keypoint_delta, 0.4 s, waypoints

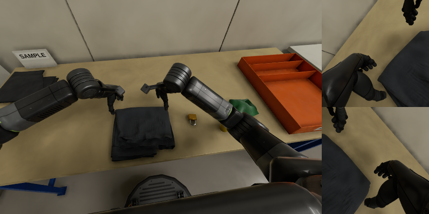R 11 484 384, 4 99 -12, -34 12 93, 74, tips 15 2 125, 21 91 126, 4 91 126, -13 92 122, -27 91 108. L -201 484 363, -2 99 -12, -17 -12 -98, 74, tips 15 -2 125, 21 -91 126, 4 -91 125, -12 -92 121, -27 -91 109. Base. Head -8 52. Camera 586, 0 81 59, 100 -1 0

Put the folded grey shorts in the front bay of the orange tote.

R485541510499499502502500493t500500500i500500500m500500500r500500500l500502499 L504540514503500503500501494t500500500i500500500m500500500r500500500l499497499 B500500500
